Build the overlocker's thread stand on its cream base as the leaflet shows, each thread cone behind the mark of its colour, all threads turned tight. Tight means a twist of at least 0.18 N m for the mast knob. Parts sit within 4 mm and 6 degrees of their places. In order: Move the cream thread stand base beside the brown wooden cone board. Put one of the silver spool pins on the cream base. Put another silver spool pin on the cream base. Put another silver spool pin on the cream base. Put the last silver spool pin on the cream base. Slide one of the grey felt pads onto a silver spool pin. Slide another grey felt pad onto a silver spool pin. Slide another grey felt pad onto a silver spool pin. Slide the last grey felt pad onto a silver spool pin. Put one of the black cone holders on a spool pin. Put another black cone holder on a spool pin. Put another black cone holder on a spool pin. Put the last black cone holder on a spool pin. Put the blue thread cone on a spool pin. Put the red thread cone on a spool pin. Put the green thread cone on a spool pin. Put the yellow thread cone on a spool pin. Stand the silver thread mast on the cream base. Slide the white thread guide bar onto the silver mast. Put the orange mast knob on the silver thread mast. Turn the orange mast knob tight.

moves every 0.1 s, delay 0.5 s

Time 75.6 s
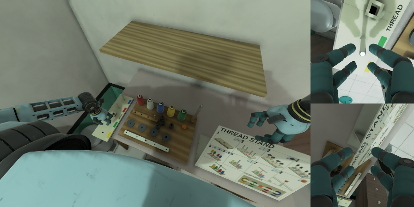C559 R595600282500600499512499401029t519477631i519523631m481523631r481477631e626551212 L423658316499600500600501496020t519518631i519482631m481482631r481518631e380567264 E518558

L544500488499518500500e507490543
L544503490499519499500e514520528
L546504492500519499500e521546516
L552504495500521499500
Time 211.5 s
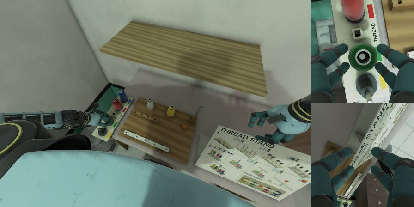C558 R595600282501600500512499401029t519477631i519523631m481523631r481477631e626551213 L422659321528586542585498448046t518531631i519469631m481469631r481531631e377551260 E518558

L567469510496502502500
L577485513496503503500
L581497514496502503500
L582503515496502503500
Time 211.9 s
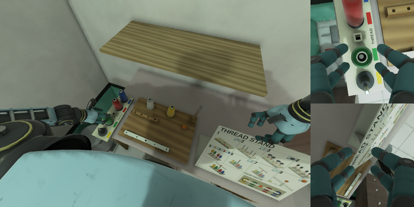C558 R595600282501600500512499401029t519477631i519523631m481523631r481477631e627551213 L424645321527587542586498448046t518531631i519469631m481469631r481531631e377541256 E518558

L583506514496502503500
L583506513496502503500e547539582
L584507512496502503500
L584506513497502503500
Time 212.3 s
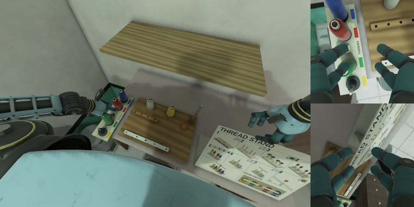C558 R595600282501600500512500401029t519477631i519523631m481523631r481477631e626551213 L443636325526589538584498447046t518531631i519469631m481469631r481531631e378548268 E518558

L584507512496502503500
L584507513496502503500
L584507512496503503500
L584507512496503502500
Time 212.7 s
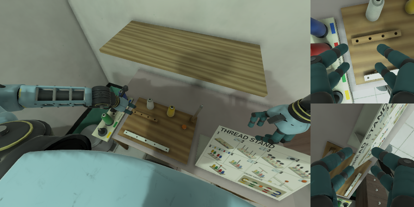C559 R595600282501600500512499401029t519477631i519523631m481523631r481477631e626551212 L468638329523592533584498445046t518531631i519469631m481469631r481531631e390561292 E518558

L582507512496503502500
L577507511497502502500e580510518
L561511509497502501500
L543514506
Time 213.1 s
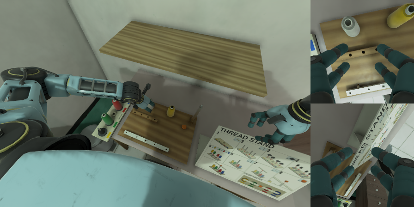C559 R595600281501600500512499401029t519477631i519523631m481523631r481477631e626551212 L493641334520594528583499444046t518531631i519469631m481469631r481531631e412569310 E518558

L524512503
hold
hold
hold
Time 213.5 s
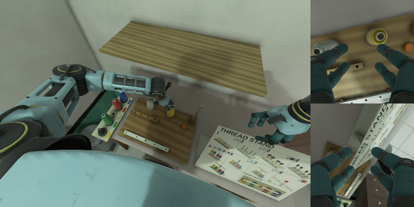C559 R595600281501600500512499401029t519477631i519523631m481523631r481477631e626551212 L517643338517596523581499442046t518531631i519469631m481469631r481531631e436573317 E518558

L499501500500500500500
hold
L499500499
L498501499
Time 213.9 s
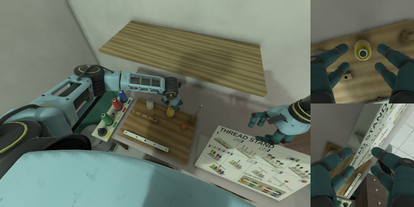C559 R595600281501600500512500401029t519477631i519523631m481523631r481477631e626551212 L526647339517596522581499441046t518531631i519469631m481469631r481531631e442574317 E518558

L498510498
L498521498
L499532498
L499537498
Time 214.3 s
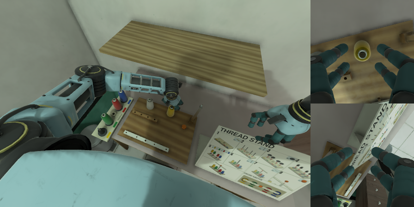C559 R595600281501600500512500401029t519477631i519523631m481523631r481477631e626551212 L526647339517596522581499441046t518531631i519469631m481469631r481531631e443575317 E518558

L499535499
L499529499
L499519499
hold
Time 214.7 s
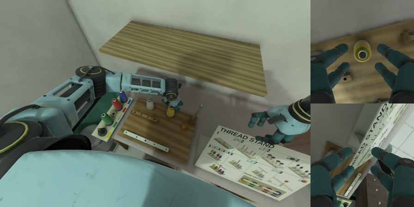C559 R595600281501600500512500401029t519477631i519523631m481523631r481477631e626551212 L526650339517596521581499441046t518531631i519469631m481469631r481531631e444577316 E518558

hold
Lt500495500i500504501m500504501r500496501
hold
Lt500495500i500505500m500504500r500496500
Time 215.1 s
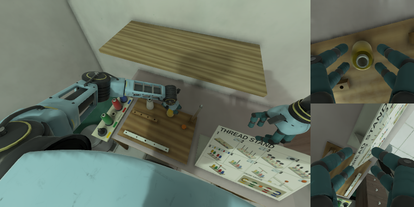C559 R595600281501600500512500401029t519477631i519523631m481523631r481477631e626551212 L526661339517596521581499441046t518531631i519469631m481469631r481531631e446581314 E518558

Lt500495500i500505500m500505500r500495500
Lt500495500i500506500m500505500r500495500
Lt500495500i500505500m500505500r500495500
Lt500495500i500505500m500505500r500495500
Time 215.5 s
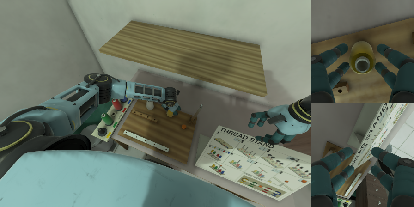C559 R595600281501600500512500401029t519477631i519523631m481523631r481477631e626551212 L526663339517596522581499441042t518529631i519471631m481471631r481530631e446581314 E518558

Lt500495500i500505500m500502500r500495500
Lt500499500i500505500m500500499r500500499
Lt500496498i500506498m500507498r500494498
Lt500493497i500512496m500514496r500488496
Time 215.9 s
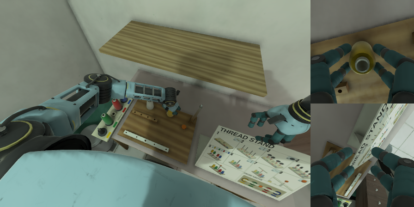C559 R595600281501600500512500401029t519477631i519523631m481523631r481477631e626551212 L526663339517596522581499441030t518523631i519477631m481476631r481525631e446581314 E518558

Lt500492497
L499500499i500511496r500488497
hold
hold
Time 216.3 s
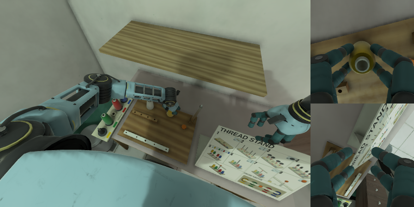C559 R595600281501600500512500401029t519477631i519523631m481523631r481477631e626551212 L526663339517596522581499441025t518521632i519479632m481476631r481523631e446581314 E518558

hold
hold
L497500500
hold
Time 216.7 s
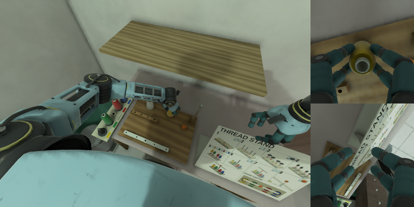C559 R595600281501600500512500401029t519477631i519523631m481523631r481477631e626551212 L526663339517596522581499441022t519519630i519481631m481478631r481522631e446581314 E518558

hold
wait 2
L496486499
L491472499
L474461497
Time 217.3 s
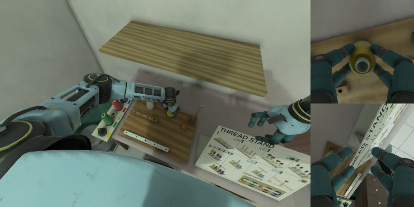C558 R595600281501600500512500401029t519477631i519523631m481523631r481477631e626551212 L526663339517596522581499441022t519519630i519481631m481478631r481522631e446581314 E518558

L454459495500501500500t500493498i500511496m500513496r500487496
L437461494t500492497i500513495m500514495r500485495
L427464493500502500500t500491497i500514495m500516495r500484495
L422466492t500490497i500515494m500517494r500483494
L420468491500502501500
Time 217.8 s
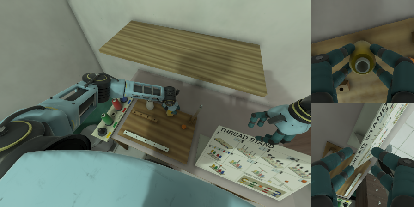C559 R595600281501600500512499401029t519477631i519523631m481523631r481477631e626551212 L524658338517596522581499441022t519519630i519481631m481478631r481522631e442579315 E518558

L420469490
L420471489500502501500i500514495
L419471489
L419472489499502500500
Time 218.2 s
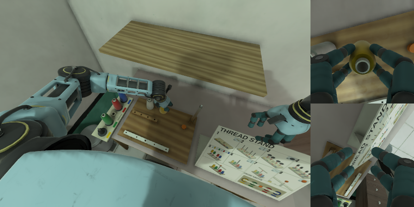C559 R595600281501600500512500401029t519477631i519523631m481523631r481477631e626551212 L507647337518596522580499440021t519519630i519481631m481478631r481522631e421571314 E518558

L419473488
L419475486
L420478480500502501500
L422483473
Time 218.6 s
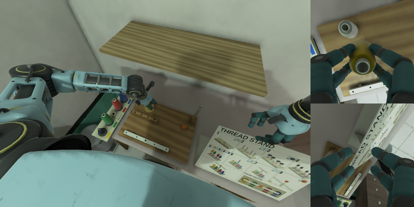C559 R595600281501600500512500401029t519477631i519523631m481523631r481477631e626551212 L483638334518596522579499438020t519518630i519482630m481478631r481522631e399563302 E518558

L424490465500502501500e477470413
L427496458e487471411
L430501452500502500500e498472412
L434507448e506471415
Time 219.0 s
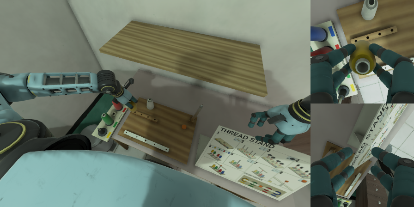C559 R595600282501600500512499401029t519477631i519523631m481523631r481477631e626551212 L459630331519596521578498437020t519518630i519482630m481478631r481522631e383553281 E518558

L441517450e511475433
L451527456500501501500e511481456
L465533469499501501500e505491481
L479533481
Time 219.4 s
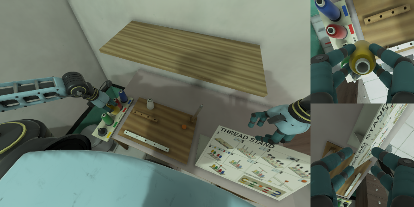C558 R595600282501600500512499401029t519477631i519523631m481523631r481477631e626551213 L436627321519596521577499436020t519518630i519482630m481478631r481522631e377544254 E518558

L489524491
L496514496
Lt499493498i501514495m501517494r501483494
Lt499494498i501511496m501515495r501485495
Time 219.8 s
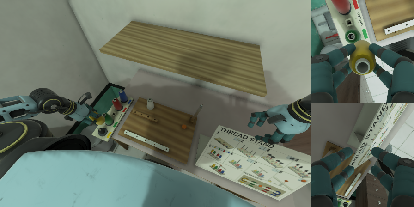C558 R595600282501600500512500401029t519477631i519523631m481523631r481477631e626551213 L419632307520596521576499434020t519518630i519482630m481478631r481522631e380538238 E518558

Lt499496499i501509497m501512496r501488496
Li501509497m501512496r501488496
Li501509497m501512496r501487496
Li501509497m501512496r501487496
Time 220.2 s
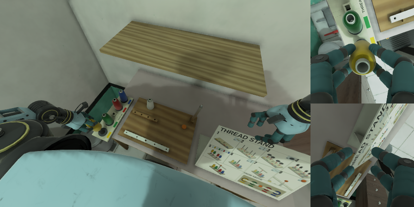C558 R595600282501600500512499401029t519477631i519523631m481523631r481477631e627551213 L415640303519596520575499434020t519518630i519482630m481478631r481522631e379539239 E518558

hold
L501499500
Li501509497m501512496r501487496
Li501509498m501512497r501487496
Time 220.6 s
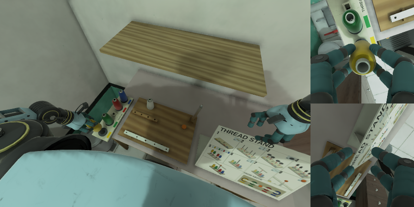C558 R595600282501600500512499401029t519477631i519523631m481523631r481477631e626551213 L415640303519596520575499434021t519519630i519482630m481478631r481522631e379539239 E518558

Li501509498m501512497r501487496
Li501509497m501512496r501487496
Li501509497m501512496r501487496
Li501509497m501512496r501487496
L500500499500500501500i501509497m501512496r501487496
L501501501498500503500i501509497m501512496r501487496
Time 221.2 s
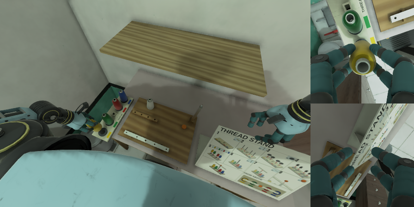C558 R595600282501600500512499401029t519477631i519523631m481523631r481477631e626551213 L415640304519596520575499434021t519519630i519481631m481478631r481522631e379539239 E518558

L501503501i501509497m501512496r501487496
L501506501498500503500i501509497m501512496r501487496
L500511500i501509497m501512496r501487496
L500517499i502509497m502512496r502487496
L500526499i502509497m502512496r502487496
L500535499t499494498i502511496m502514495r502485495
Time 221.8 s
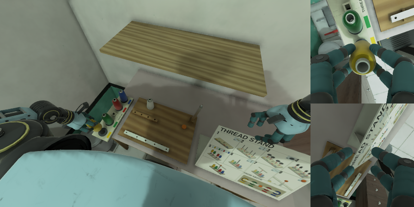C558 R595600282501600500512500401029t519477631i519523631m481523631r481477631e626551213 L415640304518596519575499434021t519519630i519482631m481478631r481522631e379539241 E518558

L500538499t499493498i502512496m502516495r502483495e496517526
L500535499t499492498i502514495m502517494r502482494e497516524
L500526499t500496499i501507498m501509498r501491498e499515517
Lt500501500i500499500m500499500r500501500e500508512
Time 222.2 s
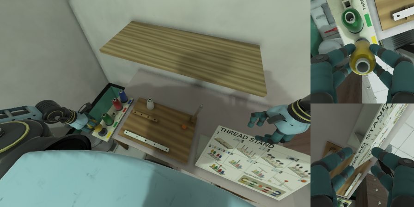C558 R595600282501600500512500401029t519477631i519523631m481523631r481477631e626551213 L415644304516597518575500434021t519519630i519482631m481478631r481522631e378541245 E518558

Lt500502500i500497500m500498500r500502500
L500501498500500500500t500504500i500496500m500496500r500504500
Lt500509500i500491500m500493500r500508500
Lt500510500i500491500m500492500r500508500
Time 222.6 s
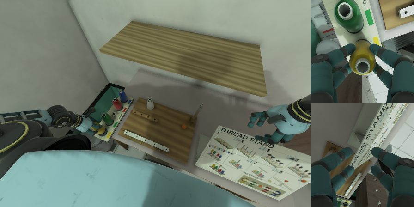C558 R595600282501600500512500401029t519477631i519523631m481523631r481477631e627551213 L416655304516597518575500434020t519518631i519482631m481478631r481522631e377546252 E518558

Lt500507500i500494500m500496500r500503500
Lt500502500m500499500
hold
hold
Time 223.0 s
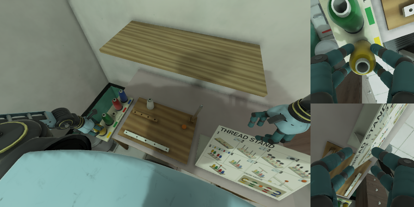C558 R595600282501600500512500401029t519477631i519523631m481523631r481477631e626551213 L416657304516597518575500434027t519522631i519478631m481475631r481525631e377546254 E518558

L500485499
L502470500t500496500i500505500m500505500r500495500
L510452505500499500500e502486471
L524444511500498500500t500496500i500504500m500505500r500495500
L542452519500497500500t500497500i500504499m500505499r500495499
